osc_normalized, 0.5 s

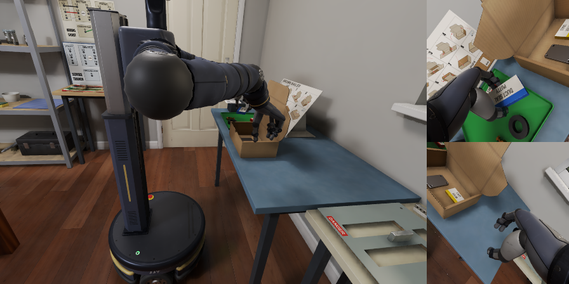R 411 -270 915, 0 0 -100, 94 34 0, 46, tips 15 16 124, 23 78 125, 7 78 125, -10 40 66, -21 39 60. L 493 254 857, 0 1 -100, -90 43 0, 45, tips 15 -15 124, 24 -75 125, 6 -75 125, -10 -42 56, -22 -41 51. Base. Camera 148 -846 1182, 14 89 -44, 99 -13 6

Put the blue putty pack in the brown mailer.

[0.000, 0.000, 0.000, 0.000, 0.000, 0.000, 0.03, 0.000, 0.000, 0.000, 0.000, 0.000, 0.000, 0.000, 0.000, 0.000, 0.000, 0.000, 0.000, 0.000, 0.000, 0.000, -0.067, -0.420, 0.001, -0.010, -0.005, -0.572, 0.38, 0.000, 0.000, 0.000, 0.000, 0.000, 0.000, 0.000, 0.000, 0.000, 0.000, 0.000, 0.000, 0.000, 0.000, 0.000, 0.000, 0.000, 0.000]
